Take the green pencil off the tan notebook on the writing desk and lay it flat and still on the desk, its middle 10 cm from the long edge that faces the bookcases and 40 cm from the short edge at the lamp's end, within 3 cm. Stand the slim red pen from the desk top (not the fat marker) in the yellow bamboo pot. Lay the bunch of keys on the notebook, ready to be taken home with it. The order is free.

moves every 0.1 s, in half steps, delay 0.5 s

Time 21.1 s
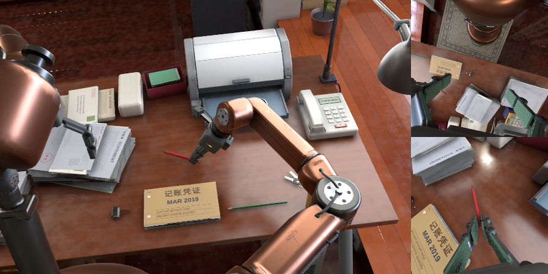C546 R479748470457589516535500594011e559706391 L407675406500600500400500490138e331642376

R611442453493470460500
R609444452495472461500
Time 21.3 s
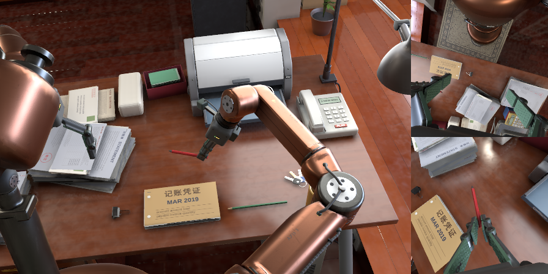C546 R489741466465593510527499596011e560701390 L407675406500600500400500490138e331642376

R609444452497472460500
R611444453499472460500
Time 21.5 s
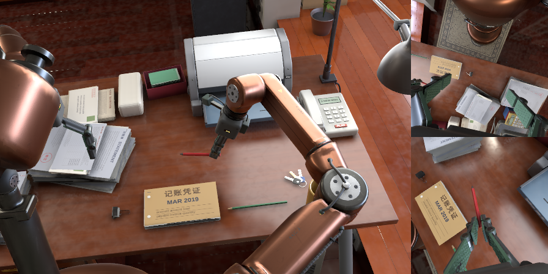C546 R498736461475597505518499598011e561696388 L407675406500600500401500490138e331642376

R612444451499470460500
R611444453501470461500
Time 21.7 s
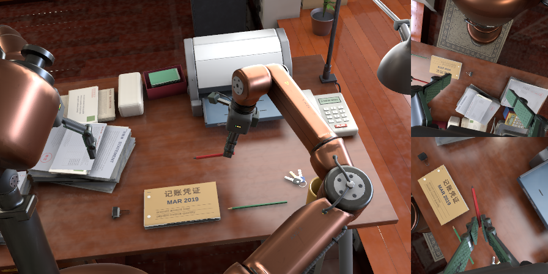C546 R506732458483599503511499599011e562692386 L407675406500600500401500490138e331642376

R609446452503472461500
R611444453505472462500
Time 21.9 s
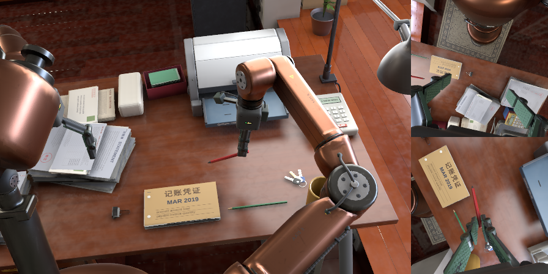C546 R518725453498600501501499600011e563688383 L407675406500600500401500490138e331642376

R611446453507472462500
R611446455509472463500
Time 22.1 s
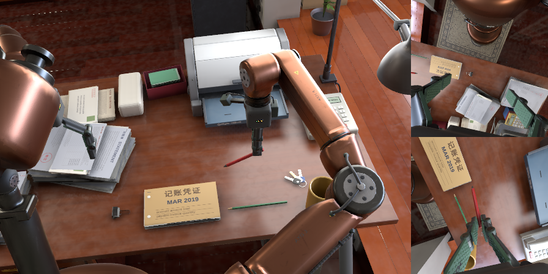C546 R528720449509600501491499600011e565685380 L407675406500600500400500490138e331642376

R609450454510472463500
R606458456512472464500
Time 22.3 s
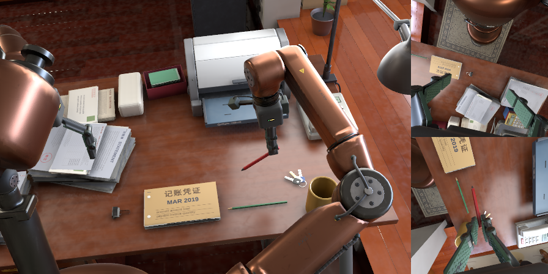C546 R535716446518598503485499599011e567682375 L407675406500600500400500490138e331642376

R600470456512474466500
R581490465512478474500
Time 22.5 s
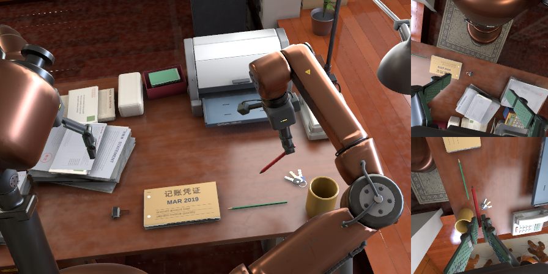C546 R548710441531595509474499597011e570679368 L407675406500600500400500490138e331642376

R555508474507484483500
R529514487505492491500
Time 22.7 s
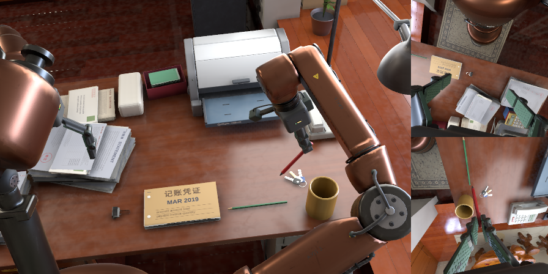C546 R555707438538592513468500595011e573677360 L407675406500600500400500490138e331642376

R512510495
hold
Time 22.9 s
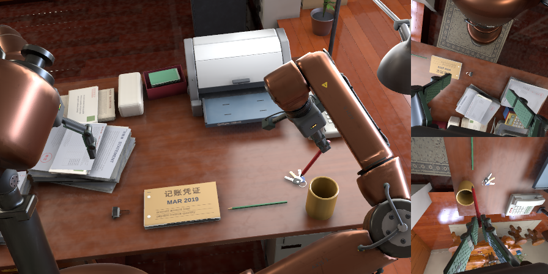C546 R565703434546586521460500591011e576675349 L407675406500600500401500490138e331642376

hold
R498502499
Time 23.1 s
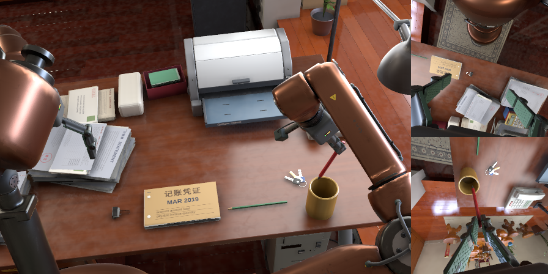C546 R570703432550582526454500589011e577673341 L407675406500600500401500490138e331642376

R498502499
hold
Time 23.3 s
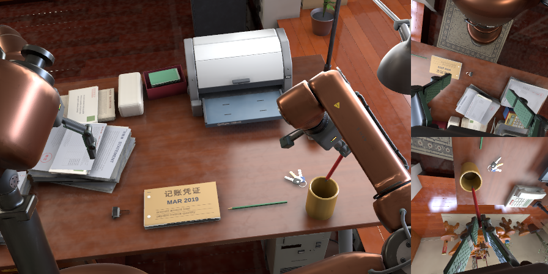C546 R572704431551581527453500588011e577673338 L407675406500600500401500490138e331642376

hold
hold
hold
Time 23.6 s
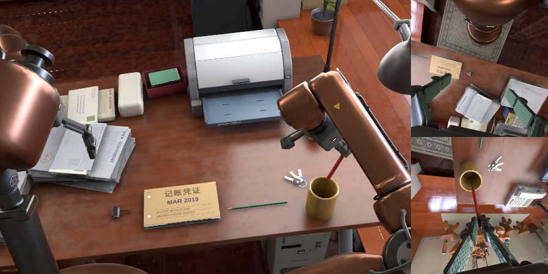C546 R572704431551581527453500588011e577673338 L407675406500600500400500490138e331642376

R494522498
R491546495
R484582491e503506490
R480604490
R479612488
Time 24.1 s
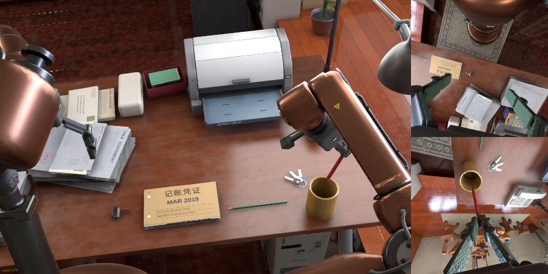C546 R572704431551581527453500588011e577673338 L407675406500600500400500490138e331642376

R481606488
R484584489
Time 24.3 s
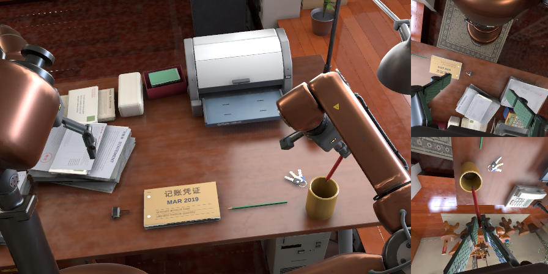C546 R571709431552581527453500588011e577673338 L407675406500600500400500490138e331642376

R488560492
R493532496
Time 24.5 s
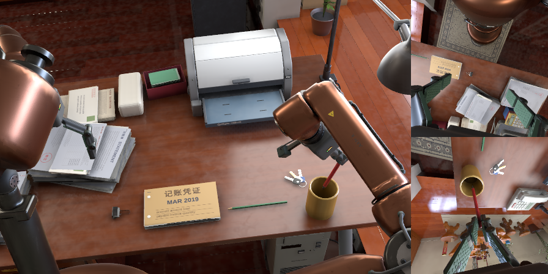C546 R570716430552581527453500589011e578674337 L407675406500600500401500490138e331643376

hold
hold
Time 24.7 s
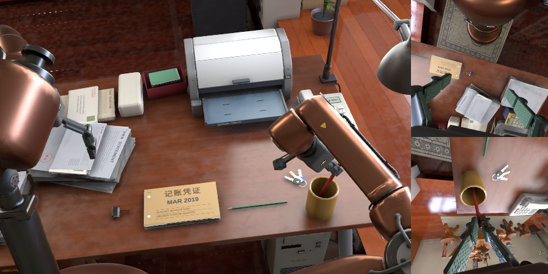C546 R568726429552581527453500589011e578674336 L407675406500600500401500490138e331643376

hold
R498506499498500501515
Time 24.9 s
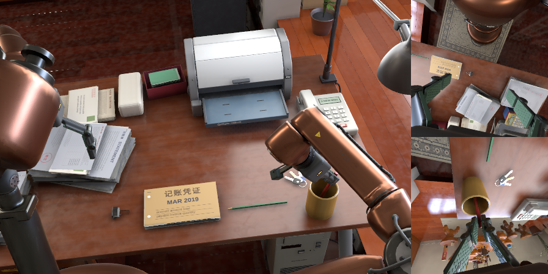C546 R567732428552581527453500588011e578674337 L407675406500600500401500490138e331642376

hold
hold
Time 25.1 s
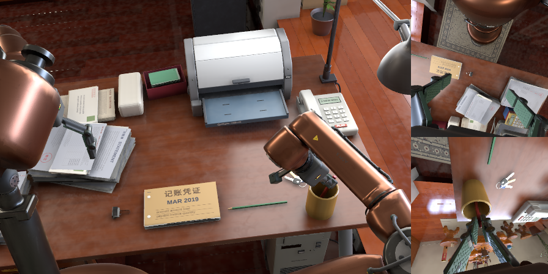C546 R567733428552581528453500588011e578674337 L407675406500600500400500490138e331642376

hold
hold
hold
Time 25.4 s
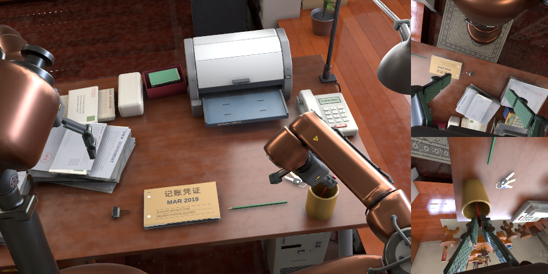C546 R567733428552581528453500588011e578674337 L407675406500600500400500490138e331642376

hold
hold
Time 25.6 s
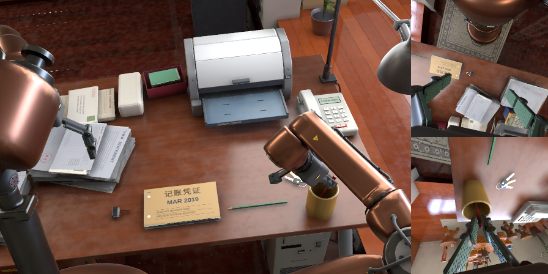C546 R566734429551581527453500588023e578674337 L407675406500600500401500490138e331643376

hold
hold
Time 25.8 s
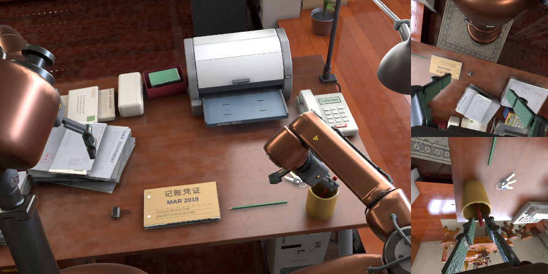C546 R566734428551582527453500588026e578674337 L407675406500600500401500490138e331642376

R501502498
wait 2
R493484496499496504500
R487466494496490507500
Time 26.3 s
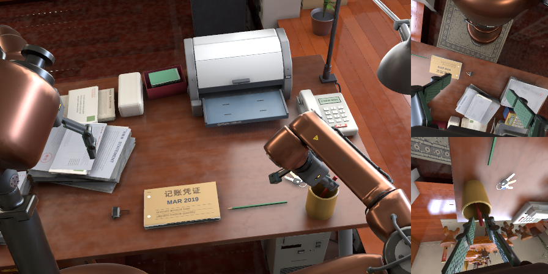C546 R566734428551582527453500588026e578674337 L407675406500600500401500490138e331642376

R476446495492482514500
R471440500488476519540
R468446512485474523540
